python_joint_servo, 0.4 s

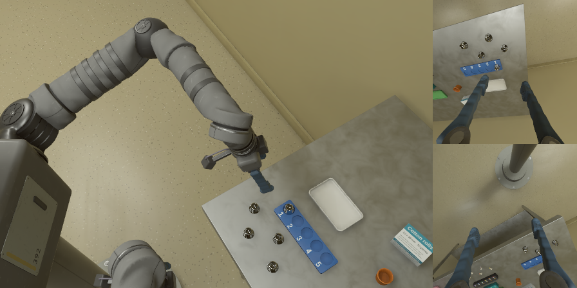R joints 102 38 -85 122 -114 117 -146, 400 -115 215, 0 0 -100, -21 98 0, 124. L joints 106 39 -98 96 -125 103 -143, 608 206 209, 26 7 -96, -22 98 1, 78. Camera 610 -281 1168, -11 51 -86, 99 7 -9
right.servo_j([1.787, 0.661, -1.485, 2.124, -1.996, 2.048, -2.555])
right.gripper.move(0.124)
left.servo_j([1.854, 0.687, -1.712, 1.683, -2.175, 1.806, -2.499])
left.gripper.move(0.078)

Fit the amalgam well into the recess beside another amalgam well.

right.servo_j([1.786, 0.662, -1.484, 2.124, -1.996, 2.047, -2.555])
left.servo_j([1.663, 0.601, -1.740, 1.581, -2.381, 1.543, -2.327])
left.gripper.move(0.040)
